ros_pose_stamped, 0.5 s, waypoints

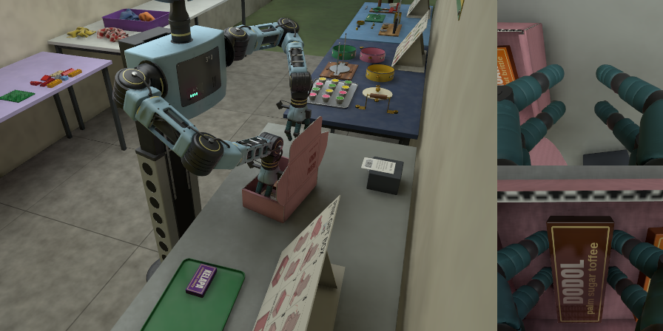R 345 57 19, 0 0 -100, -3 100 0, 44, tips 19 -30 130, 19 30 131, -19 30 131, -19 -31 131. L 317 290 145, 0 0 -100, -3 100 0, 26, tips 19 21 132, 19 -21 131, -19 -21 131, -19 22 131. Base. Camera 952 -877 919, -49 66 -57, 81 58 -3
right_pose: {position: {x: 0.3446, y: 0.0570, z: 0.0189}, orientation: {x: 0.016, y: -1.000, z: -0.001, w: 0.001}}
right_gripper: {position: 0.0442}
right_thumb: {thumb_x: 0.0186, thumb_y: -0.0300, thumb_z: 0.1303}
right_index: {index_x: 0.0186, index_y: 0.0304, index_z: 0.1308}
right_middle: {middle_x: -0.0186, middle_y: 0.0299, middle_z: 0.1311}
right_ring: {ring_x: -0.0186, ring_y: -0.0305, ring_z: 0.1309}
left_pose: {position: {x: 0.3175, y: 0.2896, z: 0.1452}, orientation: {x: 0.017, y: -1.000, z: 0.001, w: 0.001}}
left_gripper: {position: 0.0257}
left_thumb: {thumb_x: 0.0186, thumb_y: 0.0208, thumb_z: 0.1315}
left_index: {index_x: 0.0186, index_y: -0.0211, index_z: 0.1313}
left_middle: {middle_x: -0.0186, middle_y: -0.0214, middle_z: 0.1311}
left_ring: {ring_x: -0.0186, ring_y: 0.0216, ring_z: 0.1312}
base: {forward: 0.0000, left: 0.0000, turn_left: 0.000}

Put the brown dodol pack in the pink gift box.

right_pose: {position: {x: 0.3458, y: 0.0378, z: 0.1059}, orientation: {x: 0.016, y: -1.000, z: -0.001, w: 0.001}}
right_gripper: {position: 0.0682}
right_thumb: {thumb_x: 0.0186, thumb_y: -0.0432, thumb_z: 0.1312}
right_index: {index_x: 0.0186, index_y: 0.0435, index_z: 0.1308}
right_middle: {middle_x: -0.0186, middle_y: 0.0436, middle_z: 0.1312}
right_ring: {ring_x: -0.0186, ring_y: -0.0433, ring_z: 0.1313}
left_pose: {position: {x: 0.3175, y: 0.2898, z: 0.1452}, orientation: {x: 0.017, y: -1.000, z: 0.000, w: 0.001}}
left_gripper: {position: 0.0250}
left_thumb: {thumb_x: 0.0186, thumb_y: 0.0214, thumb_z: 0.1307}
left_index: {index_x: 0.0186, index_y: -0.0214, index_z: 0.1310}
left_middle: {middle_x: -0.0186, middle_y: -0.0216, middle_z: 0.1309}
left_ring: {ring_x: -0.0186, ring_y: 0.0218, ring_z: 0.1309}
base: {forward: -0.0001, left: 0.0002, turn_left: 0.000}
